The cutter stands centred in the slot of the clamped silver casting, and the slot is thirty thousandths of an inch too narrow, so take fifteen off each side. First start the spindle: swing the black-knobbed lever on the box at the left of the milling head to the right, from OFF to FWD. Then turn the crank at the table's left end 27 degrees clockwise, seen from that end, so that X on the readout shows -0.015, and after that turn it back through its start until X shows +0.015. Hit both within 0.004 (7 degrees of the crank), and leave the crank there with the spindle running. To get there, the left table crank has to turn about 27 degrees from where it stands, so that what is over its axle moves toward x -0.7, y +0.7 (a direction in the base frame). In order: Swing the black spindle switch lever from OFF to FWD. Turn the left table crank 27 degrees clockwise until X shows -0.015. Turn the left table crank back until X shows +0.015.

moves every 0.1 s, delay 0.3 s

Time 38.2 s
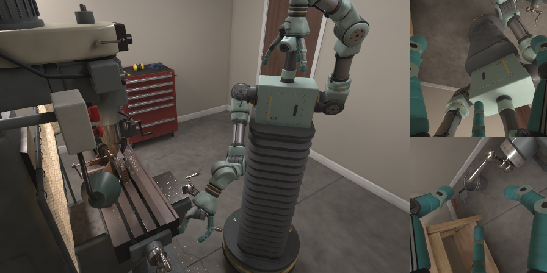C530 R485682395449567446545575549079t500453646i541524647m459524646e537676485 L574552472500600500403500523142t500582647i571459647m429459647e633526493

hold
hold
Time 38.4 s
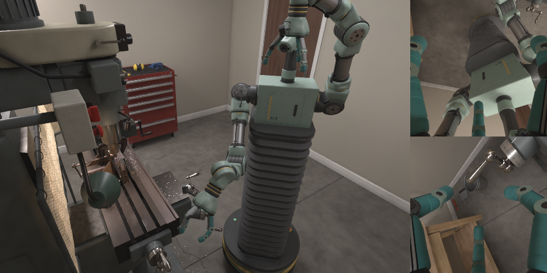C530 R485682395449567446545575549079t500453646i541524647m459524646e537676485 L574552472500600500403500523142t500582647i571459647m429459647e633526493

hold
hold
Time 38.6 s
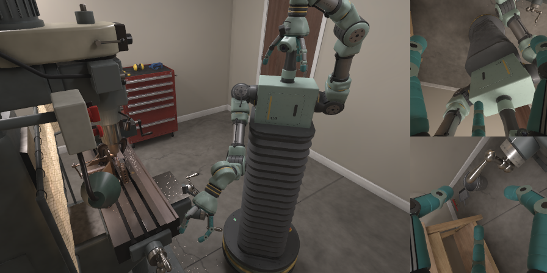C530 R485682395449567446545575549079t500453646i541524647m459524646e537676485 L574552472500600500403500523142t500582647i571459647m429459647e633526493

done
